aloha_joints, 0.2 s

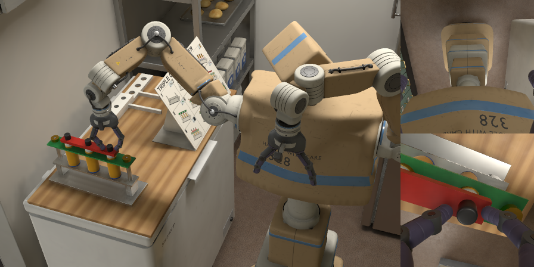R joints 27 134 -54 101 -63 34 -25, 109 -654 223, 0 0 -100, -25 97 0, 30, tips 0 -24 146, 0 23 147. L joints 167 -14 -126 77 -28 83 -63, 284 -10 434, 0 0 -100, 0 -100 0, 126, tips 0 75 146, 0 -74 147. Torso joints 541. Base. Camera 1286 194 1390, -72 -31 -63, -36 93 -5
[2.915, -0.240, -2.202, 1.340, -0.491, 1.456, -1.100, 1.00, 0.000, 0.075, 0.146, 0.000, -0.074, 0.147, 0.468, 2.335, -0.944, 1.759, -1.098, 0.593, -0.435, 0.24, 0.000, -0.024, 0.146, 0.000, 0.023, 0.147, 0.541, 0.000, 0.000, 0.000]

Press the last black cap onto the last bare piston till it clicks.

[2.915, -0.239, -2.202, 1.341, -0.491, 1.455, -1.100, 1.00, 0.000, 0.075, 0.146, 0.000, -0.074, 0.147, 0.464, 2.345, -0.935, 1.759, -1.104, 0.603, -0.438, 0.34, 0.000, -0.034, 0.146, 0.000, 0.034, 0.146, 0.541, 0.000, 0.000, 0.000]
